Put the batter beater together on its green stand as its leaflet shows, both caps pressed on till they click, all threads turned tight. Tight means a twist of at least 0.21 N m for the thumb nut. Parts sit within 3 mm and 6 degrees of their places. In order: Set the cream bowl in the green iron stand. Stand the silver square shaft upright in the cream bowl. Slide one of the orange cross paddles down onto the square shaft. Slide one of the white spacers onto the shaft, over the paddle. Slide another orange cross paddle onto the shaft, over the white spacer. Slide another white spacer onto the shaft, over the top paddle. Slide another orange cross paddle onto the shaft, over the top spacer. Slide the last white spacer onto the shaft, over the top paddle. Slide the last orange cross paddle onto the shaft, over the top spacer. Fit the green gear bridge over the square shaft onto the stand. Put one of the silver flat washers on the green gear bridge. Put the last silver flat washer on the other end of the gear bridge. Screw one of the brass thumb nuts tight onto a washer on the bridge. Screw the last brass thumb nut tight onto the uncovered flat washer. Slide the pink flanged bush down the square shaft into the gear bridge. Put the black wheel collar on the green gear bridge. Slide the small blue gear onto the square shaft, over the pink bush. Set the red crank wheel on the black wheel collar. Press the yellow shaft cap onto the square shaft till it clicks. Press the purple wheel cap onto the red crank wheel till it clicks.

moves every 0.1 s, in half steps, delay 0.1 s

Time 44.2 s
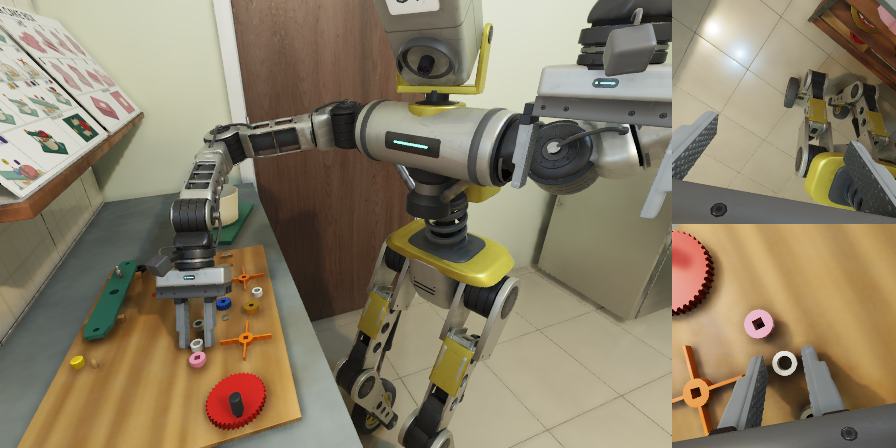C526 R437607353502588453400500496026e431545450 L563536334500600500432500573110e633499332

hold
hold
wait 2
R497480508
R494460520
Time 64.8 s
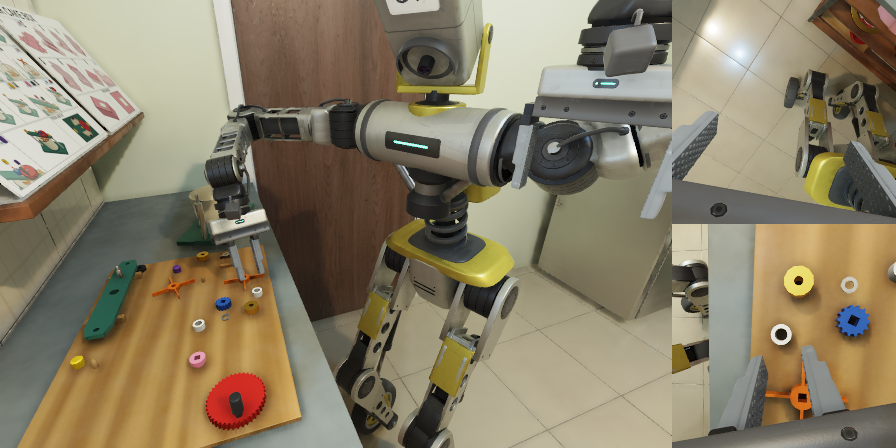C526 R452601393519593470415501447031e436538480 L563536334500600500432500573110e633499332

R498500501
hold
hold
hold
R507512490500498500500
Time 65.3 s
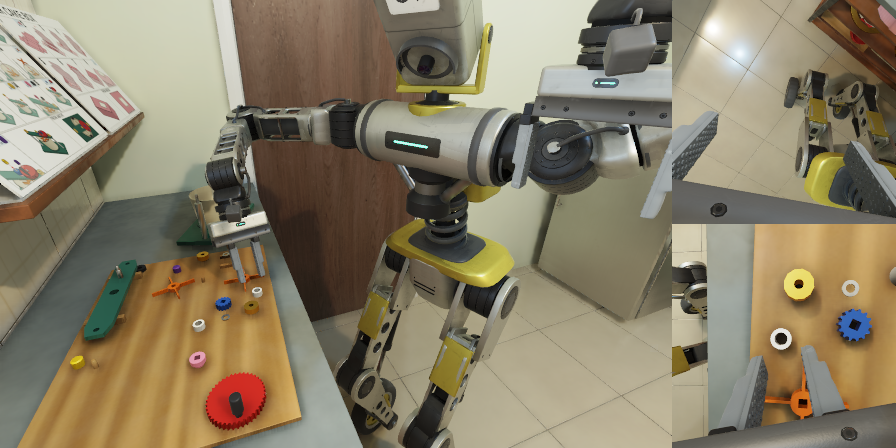C526 R452601393519593470415500447031e436537480 L563536334500600500432500573110e633499332

R512526482
R513530479
R511524484
R507514490498500501500
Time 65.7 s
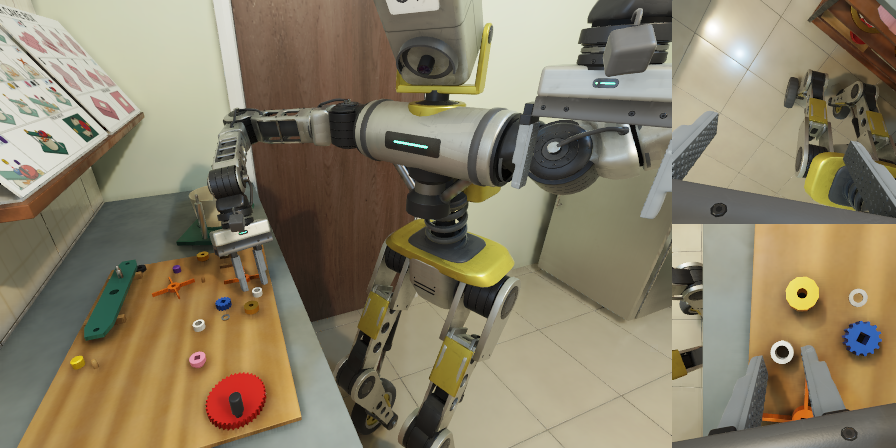C526 R454606389520593470416500446031e434540475 L563536334500600500432500573110e633499332

hold
hold
hold
R500500500500500500469
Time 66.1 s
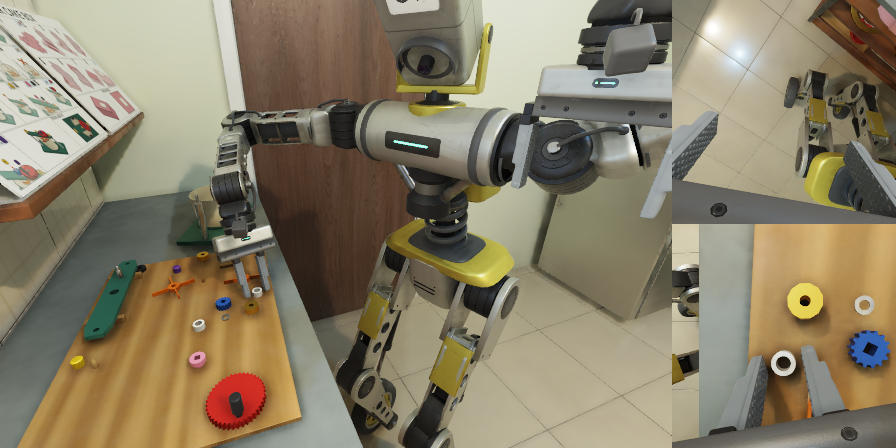C526 R455607388519593469416500446031e434540475 L563536334500600500432500573110e633499332

hold
hold
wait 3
R498478505
R492458517
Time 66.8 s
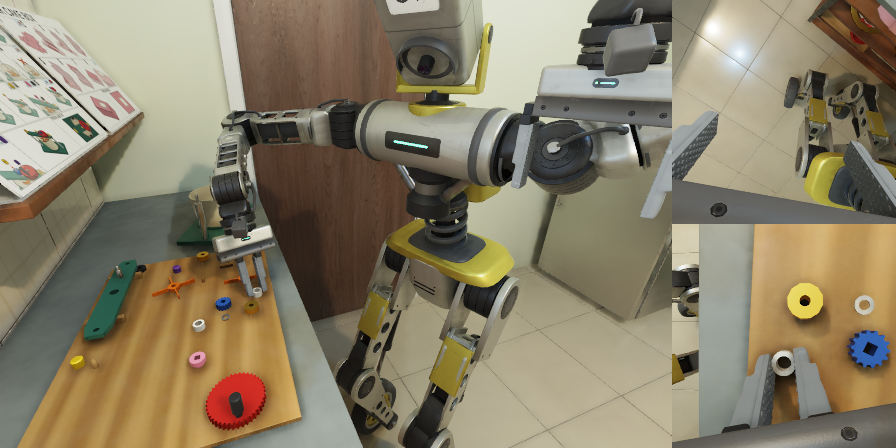C526 R455607389519593470416500446018e434539476 L563536334500600500432500573110e633499332

R479452540
R465458564
R453464582
R449468593
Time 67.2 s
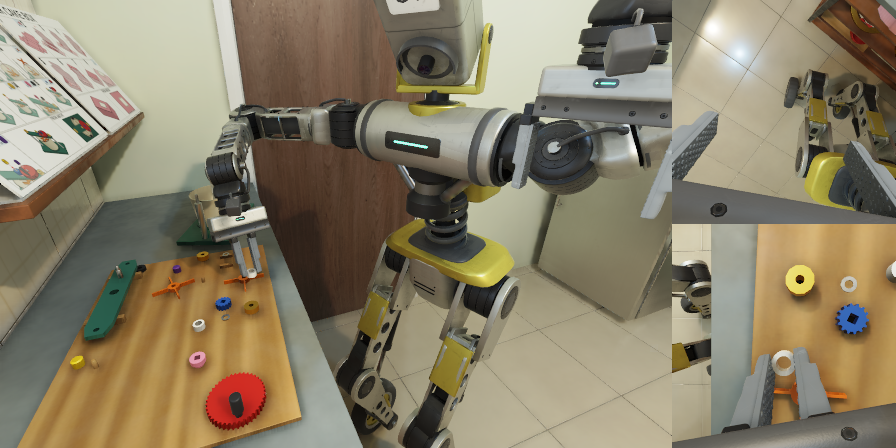C526 R448596401519593469416500446018e441536490 L563536334500600501432500573110e633499332

R448468595500498500500
R446466596
R448466595
R447464593
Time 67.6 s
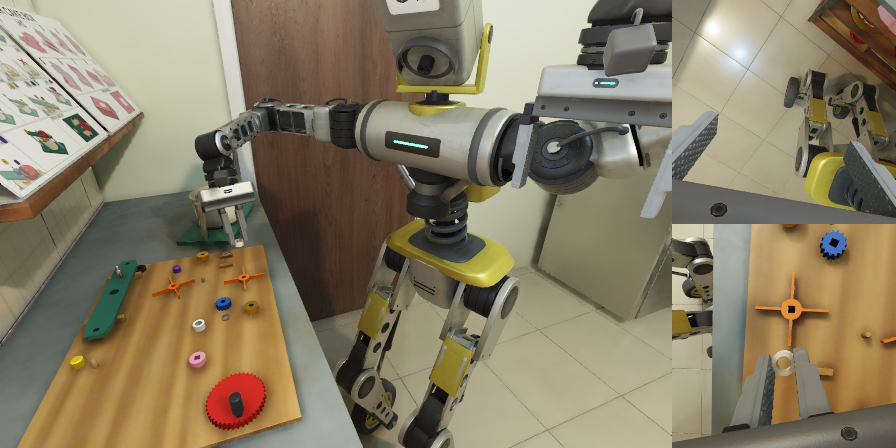C526 R437589422519593469416499446018e454535506 L563536334500600501432500573110e633499332

R447460593503498501500
R449458593e537506529
R449458593e530510524 Le501496506
R449456591e523508516
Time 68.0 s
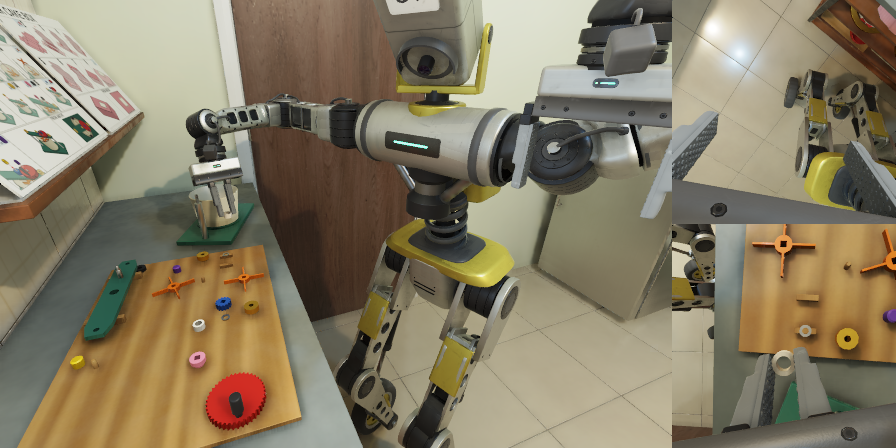C526 R427581439519593470417499445018e462536513 L563536334500600501432500573110e633499332

R449454591500498500500e512502508
R450456590
R449456591
R450458590
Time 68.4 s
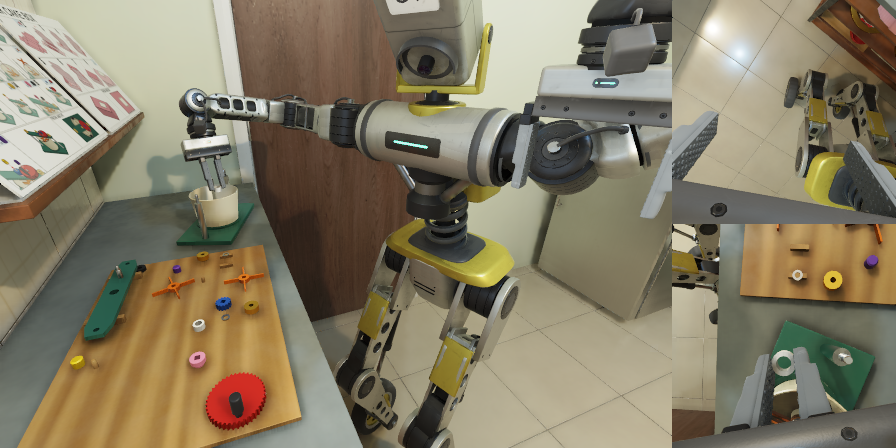C526 R416571459520593469417499444018e465536514 L563536334500600501432500573110e633498332

R456470579
R462486563
R473506543
R484520523
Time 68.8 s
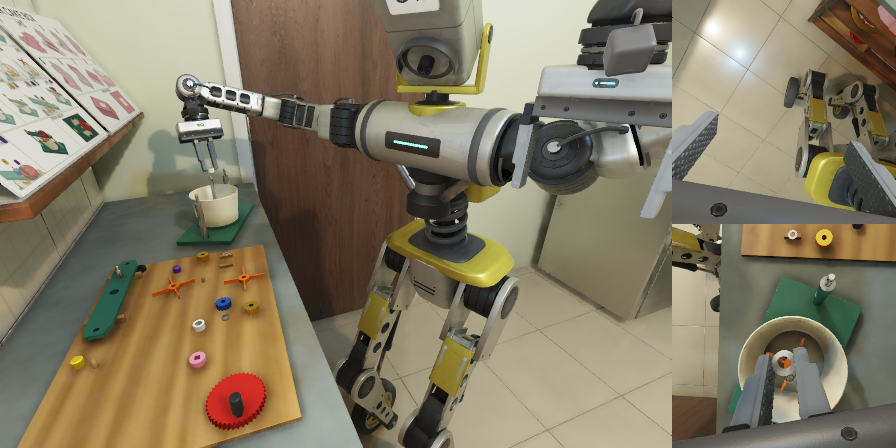C526 R407566476520593469417499444018e463535513 L563536334500600500432500573110e633498332

R493518510
hold
R500502500
hold
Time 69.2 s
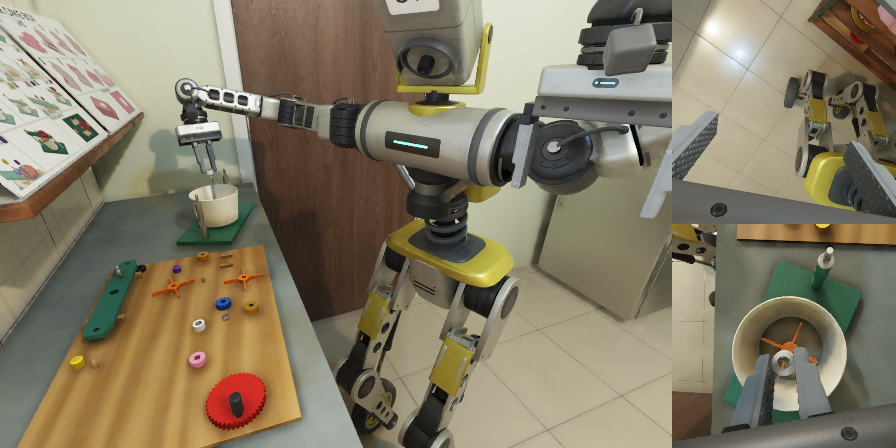C526 R407569477520593470417499444018e463535513 L563536334500600500432500573110e633498332

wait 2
R499502498
R501506497
R502512499
R501514502
